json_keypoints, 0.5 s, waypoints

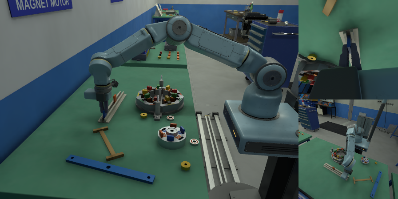R 720 103 51, 0 0 -100, 100 -6 0, 7. Base. Camera 450 920 498, 9 -90 -43, -99 -10 1
{"arm": {"points": [720.0, 102.7, 170.9, 706.5, 103.5, 50.9, 733.0, 102.0, 50.8]}, "base": [0.0, 0.0, 0.000]}

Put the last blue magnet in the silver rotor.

{"arm": {"points": [702.5, 108.7, 220.3, 692.2, 109.8, 100.3, 712.1, 107.8, 100.3]}}
